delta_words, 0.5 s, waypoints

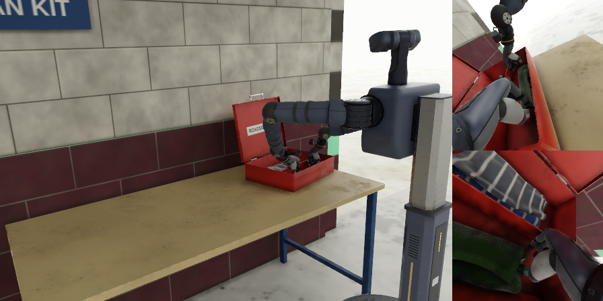R 491 659 2031, 18 97 -15, -59 22 78, 16, tips 15 25 125, 15 68 125, 6 43 75, -10 40 66, -21 39 60. L 346 627 1817, 23 97 8, -57 20 -80, 0, tips 15 -38 125, 17 -53 126, 7 -45 63, -10 -43 56, -22 -42 51. Base. Camera 697, -1 25 97, 100 4 0

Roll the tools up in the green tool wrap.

R left 3 near 7 close 8t501507499i501494499m500500499r500500500l500501499 L near 1t502480492i504521491m500500500r500500500l501501501 B500500500
